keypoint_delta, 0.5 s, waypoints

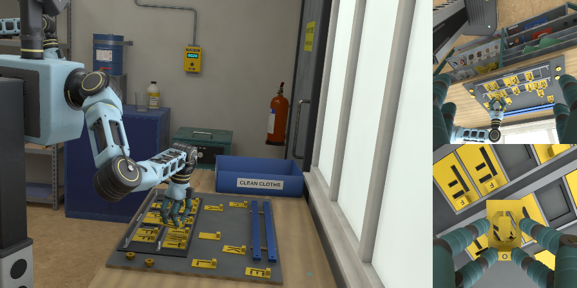R -92 573 1320, -7 100 4, 53 0 85, 30, tips 19 -23 131, 19 23 131, -19 13 129, -19 -14 129. L -548 207 1594, 30 94 -15, 44 1 90, 112, tips 19 66 131, 19 -66 131, -19 -66 131, -19 66 131. Base. Camera 652, 2 23 97, 100 -7 0

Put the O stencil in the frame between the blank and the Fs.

R428528570517500480473500504t500500500i500500500m500488495r500512495 L500500501500501500500500500 B500500500
